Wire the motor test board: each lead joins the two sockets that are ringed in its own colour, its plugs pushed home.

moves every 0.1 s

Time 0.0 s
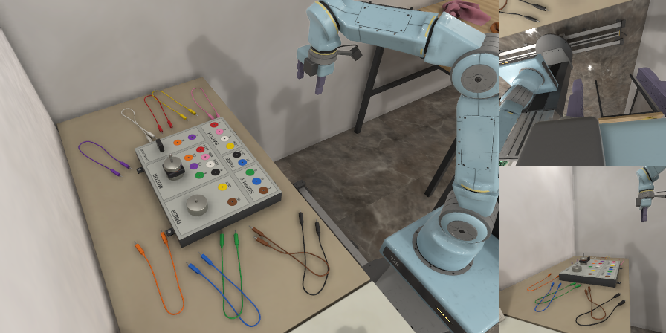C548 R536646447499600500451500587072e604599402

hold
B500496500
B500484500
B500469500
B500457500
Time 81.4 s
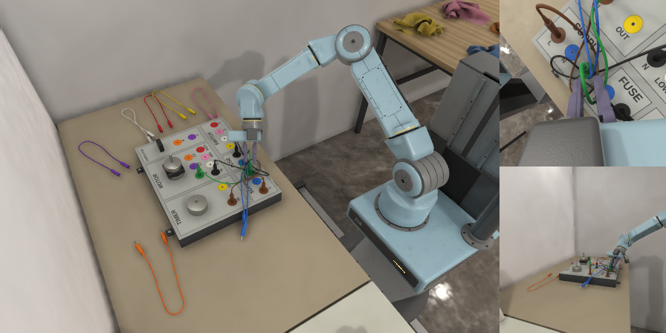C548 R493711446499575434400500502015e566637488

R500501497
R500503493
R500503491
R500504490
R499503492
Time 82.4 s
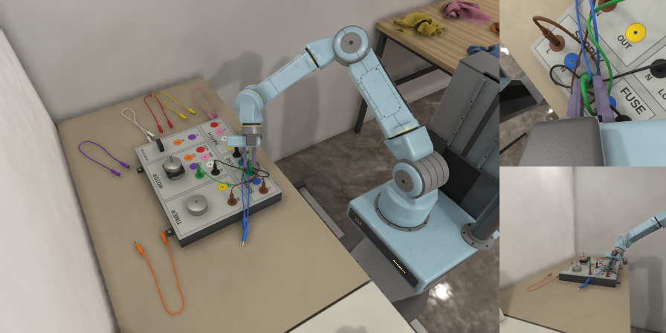C548 R492713442499575434400500502013e564637487

hold
hold
hold
hold
hold
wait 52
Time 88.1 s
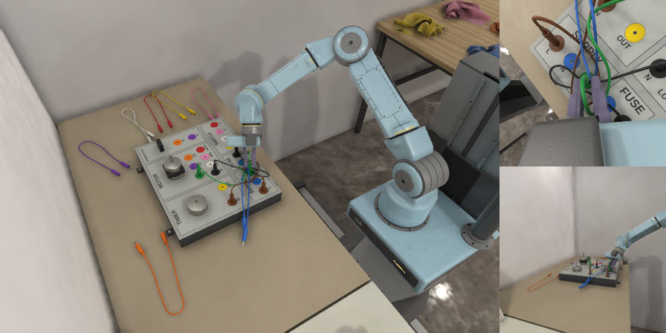C548 R492713442499575434400500502012e564637487

hold
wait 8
R500492500
R500483501
R500479500
R501482499
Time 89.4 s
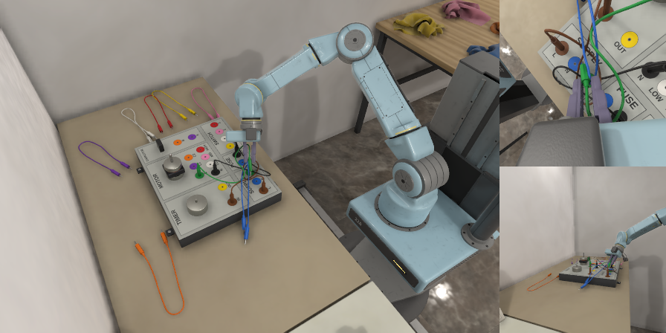C548 R492707442499575434400500502011e566635486

R500485499
R500489499
R500495500
hold
hold
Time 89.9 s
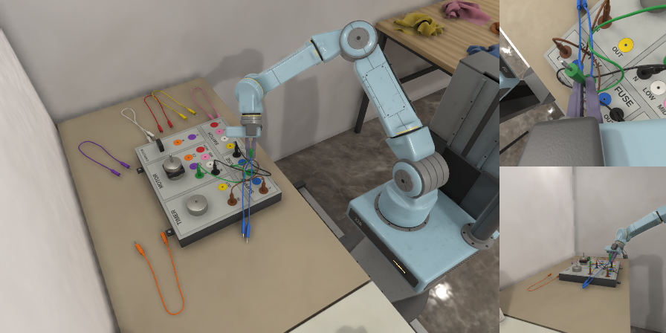C548 R492703442499575434400500502004e567632485

R500500500
hold
hold
R500494499
R500486495
R500476486
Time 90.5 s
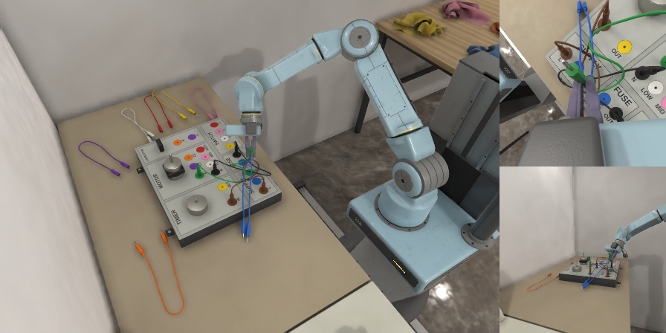C548 R492700441499575434400500502004e568631483

R500470475
R499475463
R498485456
R498493452500499500500
R499498450501497500500
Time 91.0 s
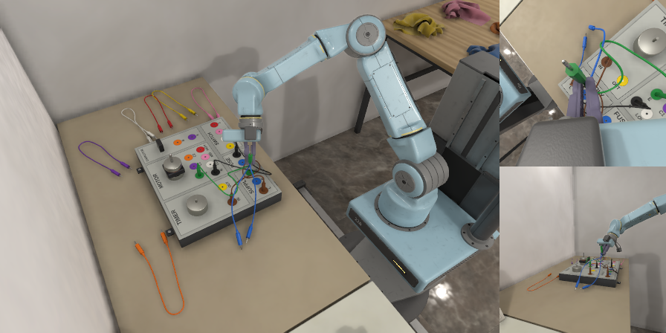C548 R492689421499575434400500501004e566623473

R499502451503495500500
R499505452504494500500
R500508452504494501500
R500512452504493501500
R501519455505493500500
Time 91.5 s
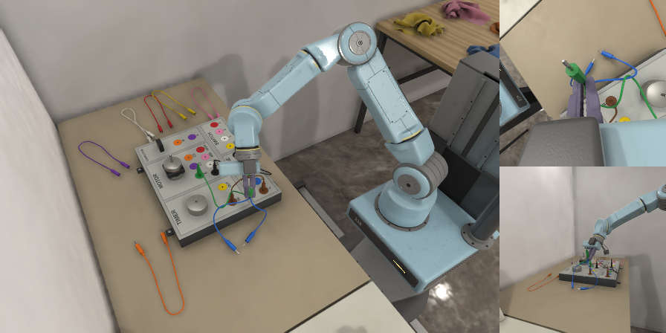C548 R492693394506579440401500490004e555621460

R500524460505493500500
R500521470504493501500
R500515481504494501500
R500509490503495501500
R500505495502496501500
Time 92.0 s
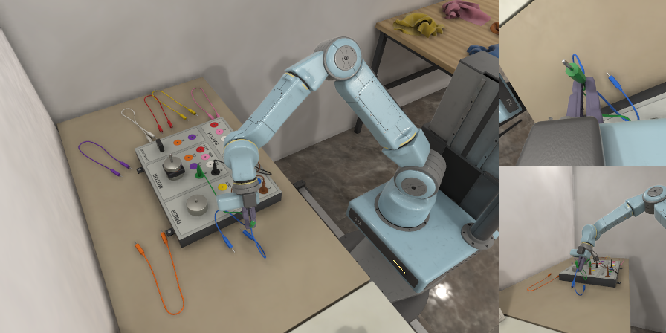C548 R492702379512584447402500478004e545624450

hold
R500500499501499500500
hold
hold
hold
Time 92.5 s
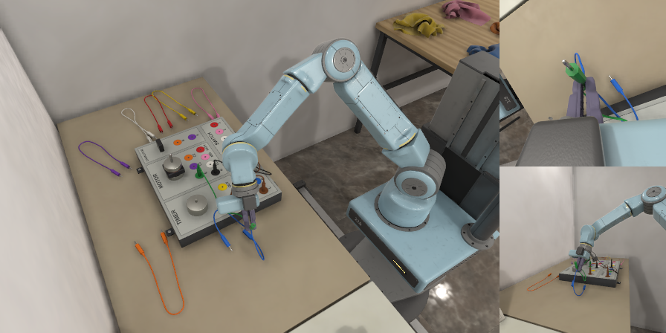C548 R492703379513585449403500476004e545625448

R500502500503500501500
R499505498508500502500
R499508496513500503500
R499511495516500504500
R499513494517500504500
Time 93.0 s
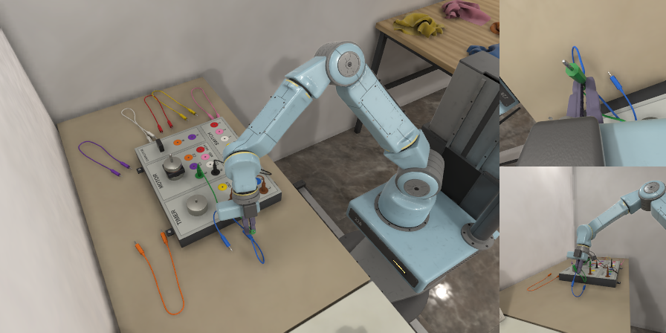C548 R491706378509593464403500476004e545621439

R498514493517500504500
R498514493517500504500
R499514494518499504500
R499514494518499504500
R499515494518500505500
